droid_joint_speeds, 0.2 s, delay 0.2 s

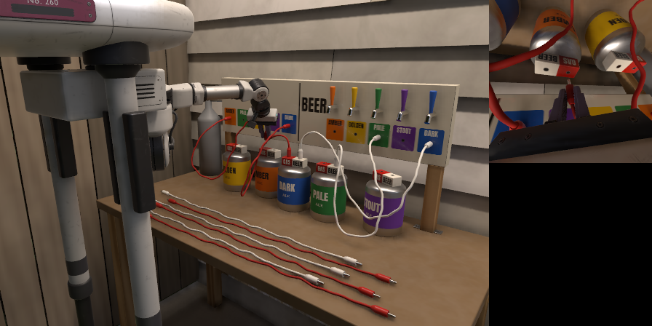R joints -55 102 91 80 106 70 125, 925 205 247, 51 25 -83, -44 90 0, 14. Torso joints 647. Base. Camera -215 -724 539, 71 65 -27, 67 -74 -1

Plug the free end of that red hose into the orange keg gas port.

[-0.06, -0.05, 0.05, 0.13, 0.07, -0.05, -0.10, 1.00, 0.000, 0.000, 0.000, 0.00]
